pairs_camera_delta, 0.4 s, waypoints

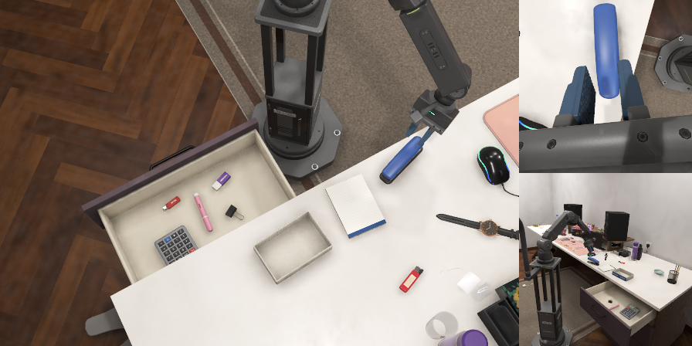R 395 -96 1487, -32 66 67, -77 -60 22, 26. Camera 2258, -5 -36 -93

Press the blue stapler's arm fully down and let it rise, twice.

position x=+10 y=+8 z=+50 rotation rx=+3.9 ry=+7.9 rz=+2.0 grip=-26
